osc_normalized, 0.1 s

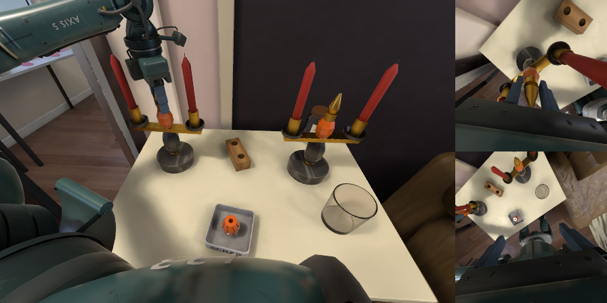R 351 -34 492, 0 0 -100, 0 -100 0, 110. L 409 369 207, 0 -1 -100, -52 -86 1, 33. Base. Head 26 45. Camera 103 36 456, 64 31 -70, 43 -90 0

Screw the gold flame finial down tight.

[0.000, 0.000, 0.000, 0.000, 0.000, 0.000, -1.00, 0.001, -0.003, 0.002, 0.000, 0.002, 0.335, 0.39, 0.000, 0.000, 0.000, 0.000, 0.000]
